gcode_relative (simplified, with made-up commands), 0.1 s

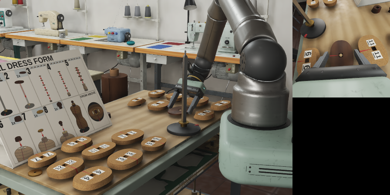R 294 -412 31, 36 61 -71, 86 -51 0, 84. Base. Camera 147 1045 492, 18 -94 -27, -98 -19 -1

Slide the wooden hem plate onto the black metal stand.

G91 G1 X0.0 Y0.0 Z0.0 A0.0 B0.0 C0.0 S68.2
